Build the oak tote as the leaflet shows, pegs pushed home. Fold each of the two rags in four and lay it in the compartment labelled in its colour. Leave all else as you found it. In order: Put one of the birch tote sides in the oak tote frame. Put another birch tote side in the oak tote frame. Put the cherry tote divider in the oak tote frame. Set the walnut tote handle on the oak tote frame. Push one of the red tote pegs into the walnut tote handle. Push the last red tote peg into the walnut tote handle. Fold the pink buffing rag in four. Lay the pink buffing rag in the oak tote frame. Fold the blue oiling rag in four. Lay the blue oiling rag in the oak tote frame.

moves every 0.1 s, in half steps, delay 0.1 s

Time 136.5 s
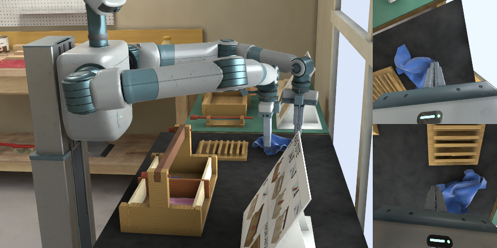C518 R568665701501600503523497597003e527582625 L601665727497600501594503465002e535592779

R493344508497432499500 L502346545499520498500e491426512
R492342509498428501500 L501342546499520498500
R493344504498426501500 L501342546499520498500
R491352496498428501500 L496352537501520497500
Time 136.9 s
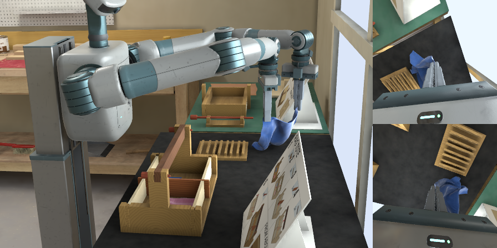C518 R568644702500600502490498600003e524570627 L602644734498600500590502457002e533583782

R482368485497432499500 L488366523501520497500
R467394463497438499500 L470394496502518499500
R452420440499446498500 L454420469500514500500e494460497
R437452414500456500500 L437452439500512500500
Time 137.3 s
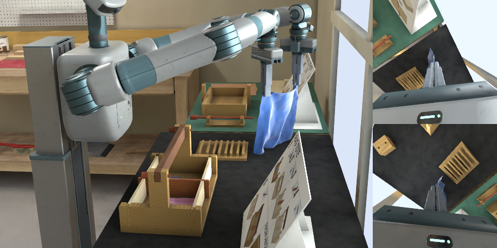C518 R565620700500600500449500586003e521558624 L600620738500600500584500446002e530571783

R424476396500462500500 L426474418500510500500
R416492385498468501500e488486366 L416490405500510500500
R412498382498470501500e482492368 L414496402498508501500
R419500390499472503500e480496380 L420498408498508501500
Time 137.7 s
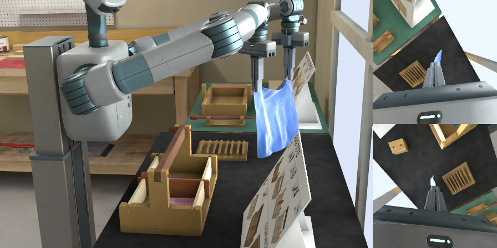C518 R554615683501600500432500573003e519554602 L589615726500600501581500441002e530569783

R428500406499476503500 L428498419498506501500
R445500428499482503500 L445498437498506501500
R461502448498488501500 L461500456
R477502472 L477500476
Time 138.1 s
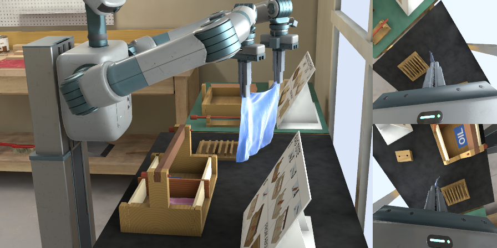C518 R543615669501600500423500564003e517554589 L579615714500600500579500439002e530569781

hold
hold
R496498498
hold
